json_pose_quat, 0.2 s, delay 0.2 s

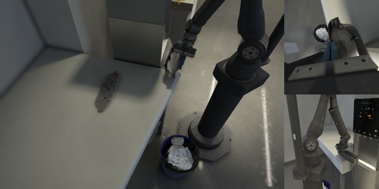R 281 -194 88, 46 30 -84, 53 -85 0, 2. Camera 864 397 879, -30 -53 -79, -87 50 0
{"arm": {"position": [0.281, -0.194, 0.088], "rotation": [0.082, -0.921, -0.265, -0.275], "gripper": 0.002}}

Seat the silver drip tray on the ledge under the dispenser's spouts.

{"arm": {"position": [0.195, -0.255, 0.078], "rotation": [0.063, -0.905, -0.303, -0.291], "gripper": 0.000}}
